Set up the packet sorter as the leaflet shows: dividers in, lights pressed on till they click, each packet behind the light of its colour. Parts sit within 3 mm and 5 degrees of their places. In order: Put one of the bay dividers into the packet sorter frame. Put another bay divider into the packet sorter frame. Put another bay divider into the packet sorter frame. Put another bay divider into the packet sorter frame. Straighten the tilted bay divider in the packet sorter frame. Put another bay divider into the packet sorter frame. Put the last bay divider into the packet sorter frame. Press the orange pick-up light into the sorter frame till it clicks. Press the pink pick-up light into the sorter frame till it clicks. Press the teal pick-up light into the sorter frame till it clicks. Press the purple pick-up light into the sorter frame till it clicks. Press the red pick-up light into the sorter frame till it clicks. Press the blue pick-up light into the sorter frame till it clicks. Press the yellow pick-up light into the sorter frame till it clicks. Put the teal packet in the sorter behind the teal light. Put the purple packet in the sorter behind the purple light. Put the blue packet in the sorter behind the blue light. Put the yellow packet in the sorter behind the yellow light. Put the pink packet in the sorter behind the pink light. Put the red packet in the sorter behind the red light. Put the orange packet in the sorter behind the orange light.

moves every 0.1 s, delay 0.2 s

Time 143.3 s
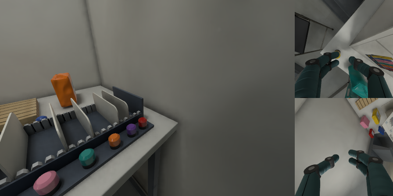C523 R444389326416551519502537407023t500479645i512519646m488520647e494402255 L357533162500600501505499600023t500521645i512481646m488481646e412443121 E455524

L521466528500505500500
L529479539499506500500
L534492547500507500500
L537500551500508499500
L537501551500508499500
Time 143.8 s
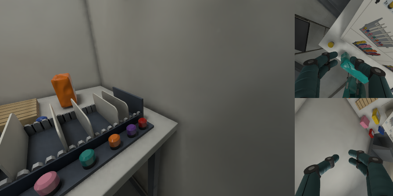C523 R444389326416551519502537407023t500479645i512519646m488520647e494402255 L364517173499600501511499599030t500524645i512477646m488477646e414442118 E455524

L537500550500508500500
L537500550500508500500
L536500551500508500500
L536500551500508499500
L537500550500508499500e476498547
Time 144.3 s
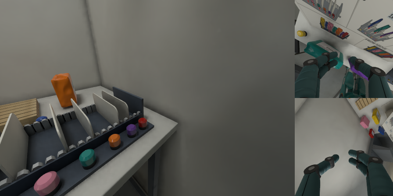C523 R444389326416551519502537407023t500479645i512519646m488520647e494402255 L384517200499600501525500597030t500524645i512477646m488477646e404442129 E455524

L537500550500507500500
L536500551500507500500
L535500551501508500500
L533500553501508500500e490499563
L530500555500508500500e496498567
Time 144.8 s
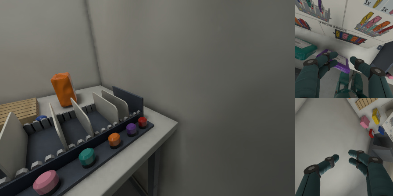C523 R444389326416551519502537407023t500479645i512519646m488520647e494402255 L404516228500600500539500592030t500524645i512477646m488477646e391441156 E455524

L525500557500507500500e501501566
L520500559501507500500e506504562
L513500561501507500500e510506559
L507499562501506500500e515506556
L503501562500506500500e518509554
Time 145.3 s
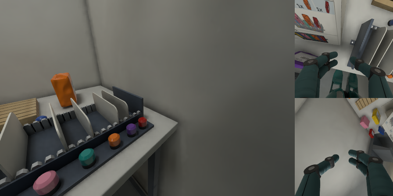C523 R444389326416551519502536407023t500479645i512519646m488520647e493402255 L419517258500600500552500586030t500524645i512477646m488477646e389442191 E455524

L499499563501506500500e522509551
L497501563501505500500e526512550
L495501562501505500500
L495515555501505500500
L496528544501504501500
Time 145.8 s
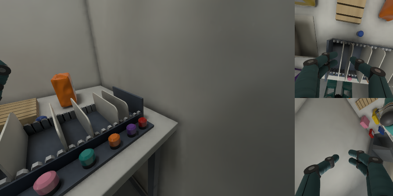C523 R444389326416551519502537407023t500479645i512519646m488520647e494402255 L420517292500600500560500580030t500524645i512477646m488477646e401447221 E455524

L497534525
L497532508
L497521500
L498508500
L499501500
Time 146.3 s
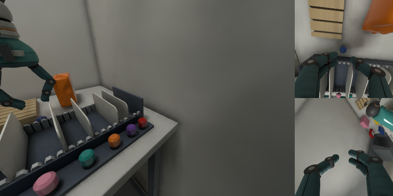C523 R444389326416551519502537407023t500479645i512519646m488520647e494402255 L419530311500600500565501576030t500524645i512477646m488477646e413459237 E455524

hold
hold
hold
L499513501
L498526502500500499500
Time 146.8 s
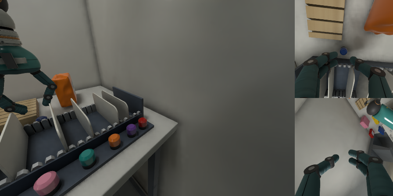C523 R444389326416551519502537407023t500479645i512519646m488520647e494402255 L418532311499600500565500576030t500524645i512477646m488477646e413460237 E455524

L499529502
L499522501
L500512500
L500504500
hold
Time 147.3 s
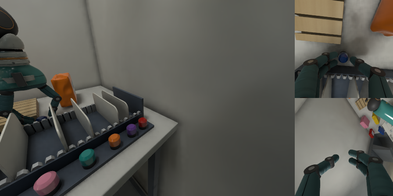C523 R444389326416551519502537407023t500479645i512519646m488520647e494402255 L418543311500600500565500576030t500524645i512477646m488477646e414466238 E455524

hold
Lt500497500i500503500m500504500
L500501500t500489500i500511500m500511500
Lt500494498i500505499m500505499
Lt500499500i500501500m500502500
Lt500495499i500504499m500505499
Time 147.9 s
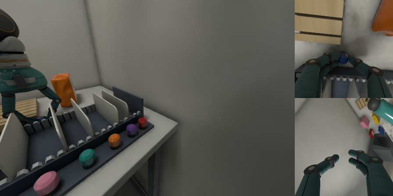C523 R444389326416551519502537407023t500479645i512519646m488520647e494402255 L418544311500600500565500576018t500518645i512482646m488483647e414467239 E455524

L500497500t500483494i500513496m500514496
L500485500t500473487i500521492m500521491
L500470500t500472484i500522490m500523489
L501455499t500473485i500522490
L505448494i500523490
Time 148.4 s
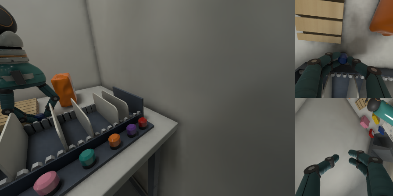C523 R444389326416551519502537407023t500479645i512519646m488520647e494402255 L418539312500600500565500576014t500515644i512484646m488485646e414466238 E455524

L515454481499498500500
L526468467499497500500
L533482459499496500500e482474475
L536491455499496500500
L537496453498496500500
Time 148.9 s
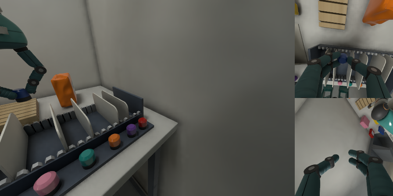C523 R444389326416551519502537407023t500479645i512519646m488520647e494402255 L426517302500600501563500578013t500515644i512484646m488485646e408451231 E455524

L537496453498495500500
L536496452498494500500
L534497452498494501500
L529504453498492501500
L522515458498491501500
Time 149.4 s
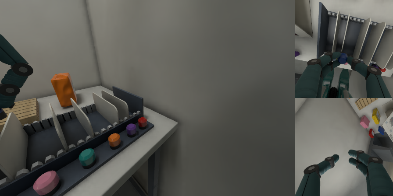C523 R444389326416551519502537407023t500479645i512519646m488520647e494402255 L445514277498600499555502583013t500515644i512484646m488485646e402441220 E455524

L513534474498494500500e498511503
L505548490e499523510
L501546498499499499500e500525511
L500534500e500521508
L500518500
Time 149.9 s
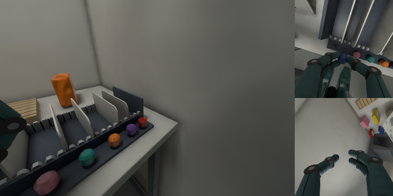C523 R444389326416551519502537407023t500479645i512519646m488520647e494402255 L454530262498600496547505588013t500515644i512484646m488485646e400444220 E455524

L500507500
hold
hold
hold
hold
L500500500
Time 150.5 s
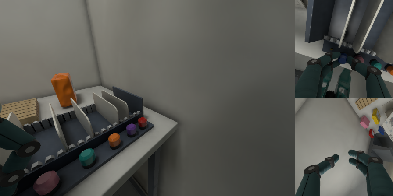C523 R444389326416551519502537407023t500479645i512519646m488520647e494402255 L454537262498600496546504588013t500515644i512484646m488485646e400450222 E455524

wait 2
L499501501
L499503502500500499500
L499505501
L499506501
L499506501
L500506500
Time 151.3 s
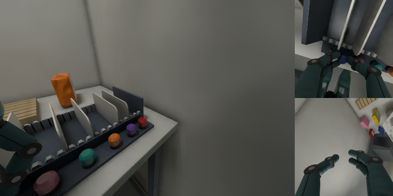C523 R444389326416551519502537407023t500479645i512519646m488520647e494402255 L453538263499600496547504588013t500515644i512484646m488485646e400451222 E455524

L501505500
L500506500
L500506500
L500506500
L500507500t500475487i500524489m500523489
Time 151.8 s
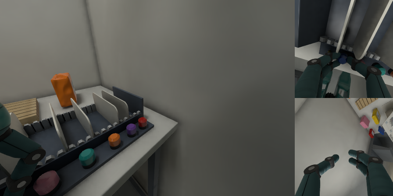C523 R444389326416551519502537407023t500479645i512519646m488520647e494402255 L453541263499600496546504588013t500515644i512484646m488485646e400453222 E455524

L500508500
L500500500
Lt500474486i500522490m500523490
L500501501
hold
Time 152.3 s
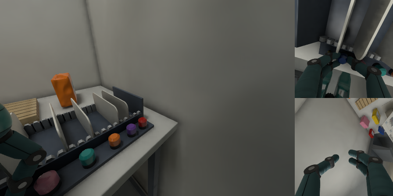C523 R444389326416551519502537407023t500479645i512519646m488520647e493402255 L453541263499600496546504588013t500515644i512484646m488485646e400453222 E455524

hold
hold
Lt500478489i500518493m500519492
L500497501t500491497i500507498m500507498
L500485501t500501500i500499500m500499500
L499470500t500502500i500498500m500498500
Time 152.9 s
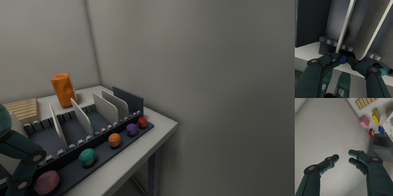C523 R444389326416551519502537407023t500479645i512519646m488520647e494402255 L453541263499600496546504588013t500515644i512484646m488484646e400453222 E455524

L497452498
L493448491t500504500m500497500
L481459478500502499500t500503501i500498500
L468475464501502498500t500503501e479483443
L461489456501502498500t500502501
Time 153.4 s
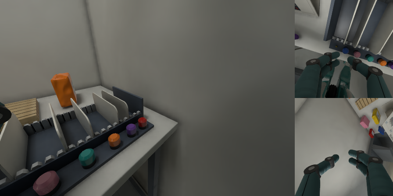C523 R444389326416551519502537407023t500479645i512519646m488520647e494402255 L451521261499600497547503588019t500518644i512482646m488482646e399443216 E455524

L459496454501503499500
L459501454501503499500
L460501455502503499500t500501500
L460501455502503498500e505502423
L459500455501503499500e513501425
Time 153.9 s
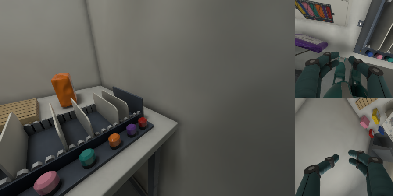C523 R444389326416551519502537407023t500479645i512519646m488520647e494402255 L430517237502600500551499586022t500520645i512481646m488481646e389440180 E455524

L459500454501503499500e521501429
L459501454501502499500
L459500455502502499500
L459500455502503499500
L459501456502503499500
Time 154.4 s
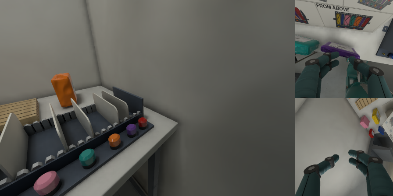C523 R444389326416551519502537407023t500479645i512519646m488520647e494402255 L408517212504600504555495583023t500521645i512480646m488481646e398441140 E455524

L459501456501503499500
L459500455501503499500
L459500455502503499500e521503479
L459501455502503500500
L458501455502503500500
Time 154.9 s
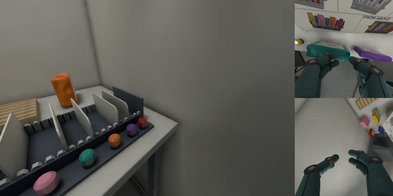C523 R444389326416551519502537407023t500479645i512519646m488520647e494402255 L386517187507600507559490580023t500521645i512480646m488481646e414442119 E455524

L458501455502503499500
L459503456502503500500
L465515462501503500500
L472528470501502500500
L484534484
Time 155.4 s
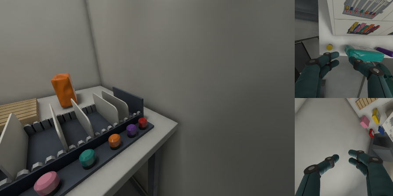C523 R444389326416551519502537407023t500479645i512519646m488520647e494402255 L364519163509599511563486577023t500521645i512480646m488481646e419443115 E455524

L495531495
L500519500
L501507500
hold
hold
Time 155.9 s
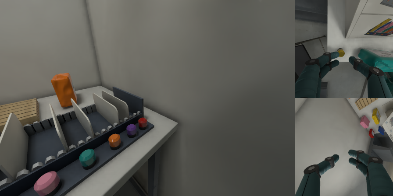C523 R444389326416551519502537407023t500479645i512519646m488520647e494402255 L358533156510599511564485576023t500521645i512480646m488481646e413443119 E455524

hold
L500506500t500503500i500497500m500496500
L501513499499501501500
L501517498
L500517499
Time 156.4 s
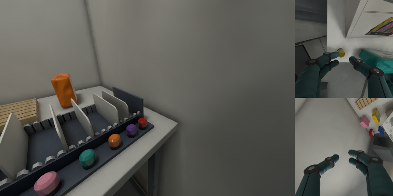C523 R444389326416551519502537407023t500479645i512519646m488520647e494402255 L359535156509599511564486576026t500522645i512479646m488479646e413443119 E455524

L500517499
L500515500
L500509500
L500503500
hold
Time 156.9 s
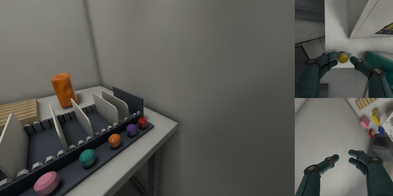C523 R444389326416551519502537407023t500479645i512519646m488520647e494402255 L359543156509599510565487575029t500524645i512478646m488477646e410444122 E455524

hold
L500501500t500492500i500508500m500508500
Lt500497500i500501500m500502500
Lt500488496i500509497m500509497
Lt500495500i500504500m500505500
Lt500502501i500499501m500503501
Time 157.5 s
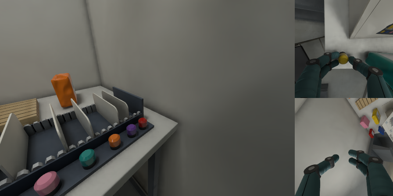C523 R444389326416551519502537407023t500479645i512519646m488520647e494402255 L359544156509599510565487575021t500519645i512481646m488481646e410444122 E455524

L500497500t500493497i500506498m500505498
L500483500t500480490i500514494m500513494e508501492
L500466500t500475487i500518492m500516492
L501451500t500478489m500516493
L502441501t500477488i500520492m500519492
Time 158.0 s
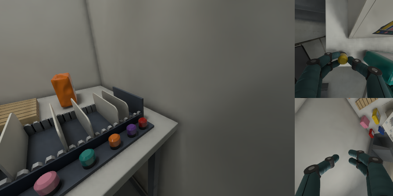C523 R444389326416551519502537407023t500479645i512519646m488520647e494402255 L359538156509599510565487575015t500515644i512483646m488484645e411444121 E455524

L508441508500499500500t500475487i500522491m500521491
L516448517499498499500
L528467530499496499500e508501494
L538486542499494500500e504502496
L542497547499493500500e499500501
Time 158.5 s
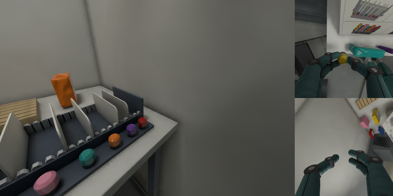C523 R444389326416551519502537407023t500479645i512519646m488520647e494402255 L363510161508599510563487577013t500514643i512483646m488484645e420442114 E455524

L543500548499493499500e494498505
L544503548499493499500e488499510
L543502549500493500500e483499514
L543502548500493500500
L543503547500493500500
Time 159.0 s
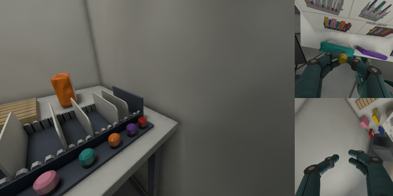C523 R444389326416551519502537407023t500479645i512519646m488520647e494402255 L386508187506599509553489584013t500514643i512483646m488484645e419442115 E455524

L543503547500493499500
L542502548500493499500
L542502548500493500500
L542502547500493500500e469495561
L542502547500493500500
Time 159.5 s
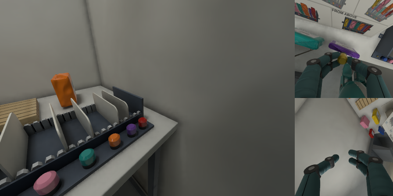C523 R444389326416551519502537407023t500479645i512519646m488520647e494402255 L409510213504600509542490590013t500514643i512483646m488484645e403441131 E455524

L542501548500493500500
L543502548500493500500
L542504548500493500500e495495580
L541510547500493500500
L538519542500494500500
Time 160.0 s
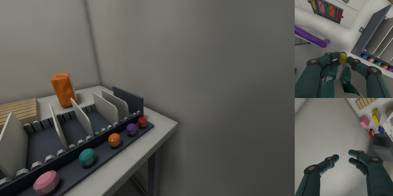C523 R444389326416551519502537407023t500479645i512519646m488520647e494402255 L432511239503600508530491595013t500514643i512483646m488484645e390439169 E455524

L526537529500496500500
L512551515501497500500e502528534
L504550505
L501538500
L500521499
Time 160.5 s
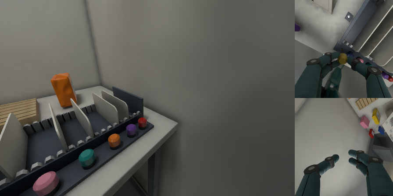C523 R444389326416551519502537407023t500479645i512519646m488520647e494402255 L446529255502600508522492597013t500514643i512483646m488484645e392445203 E455524

hold
L499501500
hold
Lt500476488i500523490
hold
